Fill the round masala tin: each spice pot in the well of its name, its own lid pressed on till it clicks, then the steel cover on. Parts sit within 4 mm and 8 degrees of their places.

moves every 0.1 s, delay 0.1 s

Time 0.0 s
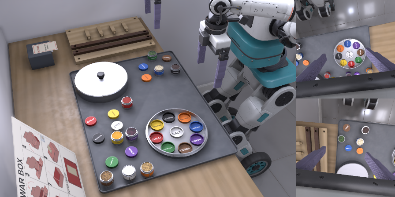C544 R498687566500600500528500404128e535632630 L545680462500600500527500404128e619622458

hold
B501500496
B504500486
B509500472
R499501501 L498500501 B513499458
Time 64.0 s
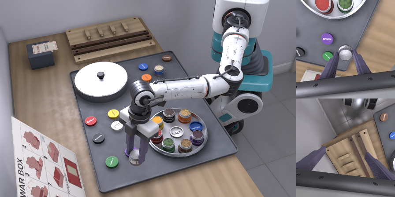C544 R489687634500600500474500403128e553632671 L487725416490599488572499431045e565674444

L538501542
L538501541
L537501541
L537501541e533507503
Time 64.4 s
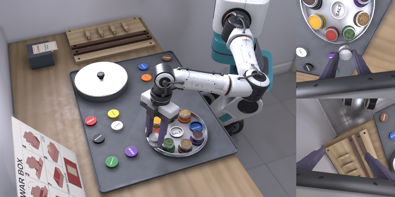C544 R489687634500600500474500403128e553632671 L502726432489599488572499431045e584677443

L536503539e531509505
L532505536e530503505
L524507527e524494504
L515506517
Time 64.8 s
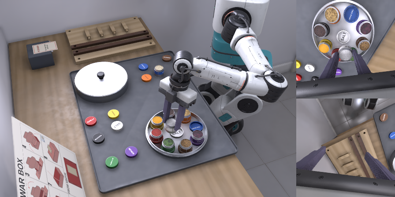C544 R489688634500600500474500403128e553633670 L517727448490599488572499431045e597678445

L506503508
L502502503
hold
L500500500
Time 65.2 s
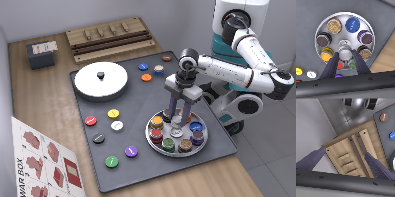C544 R488687634500600500474500403128e553633670 L519728451490599490572500431045e598678445

L500501500
L499509500
L499517500
L499519500
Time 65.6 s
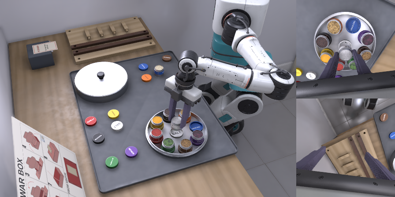C544 R488687634500600500474500403128e553633670 L519732451490599490572500431045e599677445

L500517500
L500512500
L500508500
L500507500
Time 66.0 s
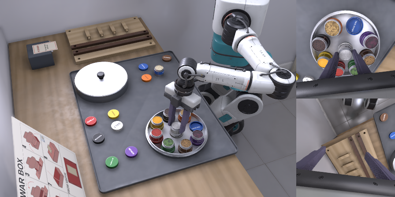C544 R489687634500600500474500403128e553633670 L519738451490599490572500431045e600677446

L500506500
L500504500
hold
hold
L500501500501500500513
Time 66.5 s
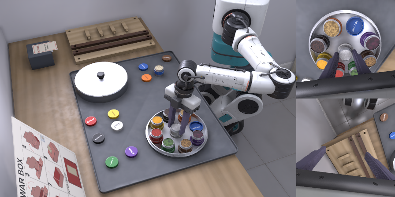C544 R489687634500600500474500403128e553633670 L519740451490599489572500431045e600677446

hold
hold
hold
L500499500
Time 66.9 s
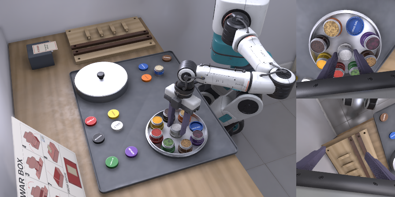C544 R488688634500600500474500403128e553633670 L519740451490599490572500431058e600677446

L500492500e497504500
L500485501
L499482502
L499483505500499499500
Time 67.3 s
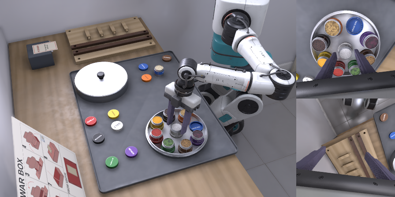C544 R489687634500600500474500403128e553633670 L519734451490599490572500431058e599678445

L498490517500497499500
L496497529501495499500
L494500540502494499500
L493500548502494498500e467499495
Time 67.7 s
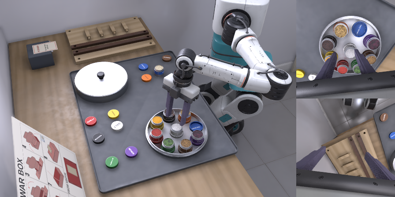C544 R489687634500600500474500403128e553633670 L518732461492599491576500435058e592676444

L492500552502494498500e460499495
L492500553502494499500e458497497
L493500552502494499500e455497500
L492500552503494499500
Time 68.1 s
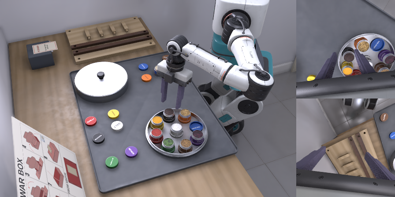C544 R488688634500600500474500403128e553633670 L515732484495600492582499442058e573675443

L491501552503493499500
L492500553503493499500
L492500553503494499500
L492500552502494499500
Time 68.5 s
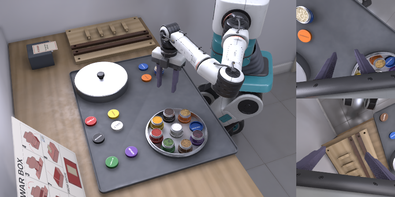C544 R488687634500600500474500403128e553633670 L511732507497600495587500450058e549674448

L492500552502494499500e449494527
L492500552503493500500
L492502550503493500500
L493505546503494499500
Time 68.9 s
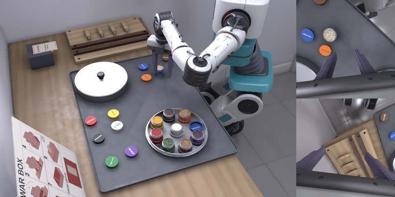C544 R489687634500600500474500403128e553633670 L508732531499600497591500459058e526672463

L495506534502495499500
L497505520502497500500
L498503509
L499501502501499500500
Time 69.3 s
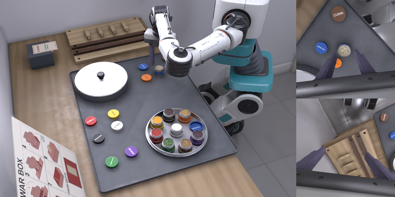C544 R488687634500600500474500403128e553633670 L506734544500600499594499465058e519673470

L500500500
hold
L500501500
L500509500
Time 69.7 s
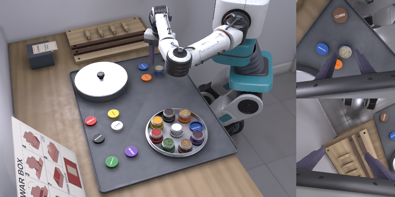C544 R489687634500600500474500403128e553633670 L506735544500600500594500466058e519673470

L500516500
L500515500
L500511500500500501460
L500506500500500501460
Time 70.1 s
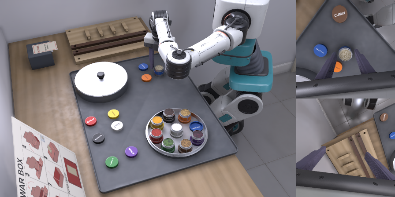C544 R488687634500600500474500403128e553633670 L506741544500600500594500466058e519675470

L500503500500500500460
hold
L500500500500500500460
L500500500500500500490
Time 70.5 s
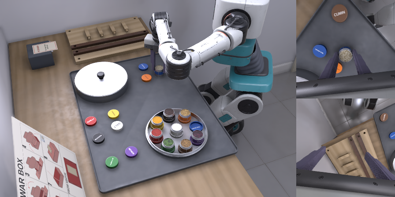C544 R488687634500600500474500403128e553633670 L506741544500600500594500466044e519676470

L500500500500500500490
L500500500500500500490
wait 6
L500492500
L501483497
L505475488500499500500
L509471477500498500500
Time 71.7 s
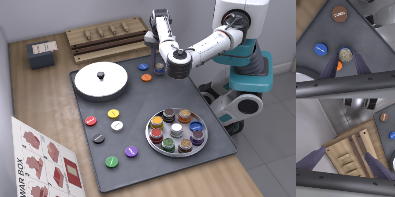C544 R488688634500600500474500403128e553633670 L507735542500600500594500467044e521673468

L514475465500497500500
L518482456500497499500
L520491452500497499500
L521498450499497499500
